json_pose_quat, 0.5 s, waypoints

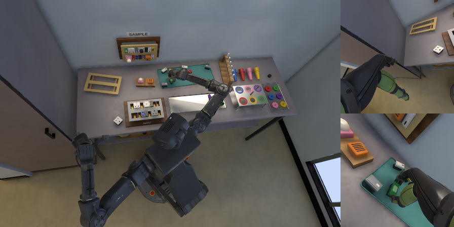R 486 -410 45, 0 -1 -100, 96 -27 0, 39, tips 15 20 124, 23 74 126, 6 74 125, -10 40 62, -21 39 56. L 302 356 306, 0 0 -100, -100 0 0, 96, tips 15 12 123, 21 -106 124, 4 -106 125, -13 -107 122, -28 -104 102. Base. Camera -131 301 1377, 26 -35 -90, -63 -77 11
{"right": {"position": [0.486, -0.410, 0.045], "rotation": [0.005, 0.798, 0.602, -0.003], "gripper": 0.039, "thumb": [0.015, 0.020, 0.124], "index": [0.023, 0.074, 0.126], "middle": [0.006, 0.074, 0.125], "ring": [-0.010, 0.040, 0.062], "little": [-0.021, 0.039, 0.056]}, "left": {"position": [0.302, 0.356, 0.306], "rotation": [0.000, 0.707, -0.707, 0.000], "gripper": 0.096, "thumb": [0.015, 0.012, 0.123], "index": [0.021, -0.106, 0.124], "middle": [0.004, -0.106, 0.125], "ring": [-0.013, -0.107, 0.122], "little": [-0.028, -0.104, 0.102]}, "base": [0.000, 0.000, 0.000]}

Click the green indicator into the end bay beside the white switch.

{"right": {"position": [0.486, -0.375, 0.125], "rotation": [0.002, 0.806, 0.591, 0.001], "gripper": 0.024, "thumb": [0.020, 0.066, 0.104], "index": [0.021, 0.047, 0.118], "middle": [0.005, 0.050, 0.116], "ring": [-0.010, 0.041, 0.058], "little": [-0.021, 0.040, 0.053]}}
